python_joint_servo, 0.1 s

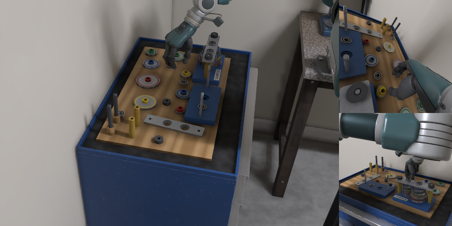R joints 70 70 -87 97 96 -41 -25, 533 -268 71, -1 0 -100, 71 71 -1, 35, tips 15 22 124, 24 72 125, 6 72 125, -10 40 66, -21 39 60. Torso joints 863. Base. Camera 334 950 831, 14 -77 -62, -98 -21 3
arm.servo_j([1.219, 1.213, -1.526, 1.691, 1.676, -0.708, -0.440])
arm.gripper.move(0.035)
arm.move_thumb(0.015, 0.022, 0.124)
arm.move_index(0.024, 0.072, 0.125)
arm.move_middle(0.006, 0.072, 0.125)
arm.move_ring(-0.010, 0.040, 0.066)
arm.move_little(-0.021, 0.039, 0.060)
torso.move(0.863)
base.move(0.000, 0.000, 0.000)

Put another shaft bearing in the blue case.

arm.servo_j([1.170, 1.153, -1.463, 1.450, 1.898, -0.792, -0.800])
